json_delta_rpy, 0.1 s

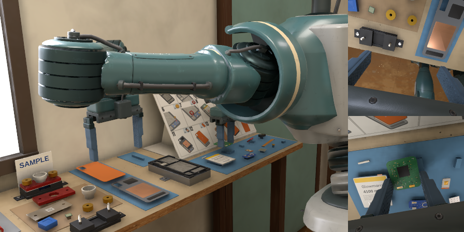R 395 -143 44, -1 1 -100, 9 -100 -1, 45. L 335 322 154, 0 0 -100, 0 -100 0, 110. Base. Camera -340 779 415, 71 -67 -23, -69 -72 -4

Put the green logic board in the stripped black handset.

{"right": {"position": {"x": 4.5, "y": 21.2, "z": 3.2}, "rotation": {"roll": 0.1, "pitch": 0.0, "yaw": -0.2}, "grip": 0.39}}
